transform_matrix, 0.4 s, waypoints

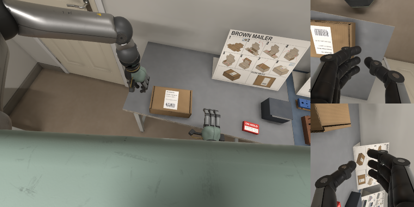R 371 -240 159, 97 -10 -24, 24 -2 97, 22, tips 0 -21 145, 23 19 146, 0 19 147, -23 19 146. L 481 100 208, 2 -9 -100, 10 99 -9, 6, tips 0 13 145, 23 -11 147, 0 -11 147, -23 -11 147. Base. Head 3 66. Camera 112 5 825, 41 2 -91, 5 -100 0
right matrix: 0.099 0.239 0.966 0.371 0.995 -0.020 -0.097 -0.240 -0.004 0.971 -0.240 0.159; gripper: 0.022; thumb: 0.000 -0.021 0.145; index: 0.023 0.019 0.146; middle: 0.000 0.019 0.147; ring: -0.023 0.019 0.146
left matrix: -0.995 0.102 0.016 0.481 0.100 0.991 -0.088 0.100 -0.025 -0.086 -0.996 0.208; gripper: 0.006; thumb: 0.000 0.013 0.145; index: 0.023 -0.011 0.147; middle: 0.000 -0.011 0.147; ring: -0.023 -0.011 0.147
base: 0.000 0.000 0.000
head: 0.054 1.144

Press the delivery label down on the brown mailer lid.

right matrix: 0.099 0.240 0.966 0.371 0.995 -0.022 -0.097 -0.241 -0.003 0.970 -0.241 0.158; gripper: 0.021; index: 0.023 0.018 0.146; middle: 0.000 0.020 0.146; ring: -0.023 0.019 0.147
left matrix: -0.995 0.095 0.009 0.481 0.094 0.992 -0.085 0.098 -0.017 -0.084 -0.996 0.207; thumb: 0.000 0.012 0.145
head: 0.052 1.141
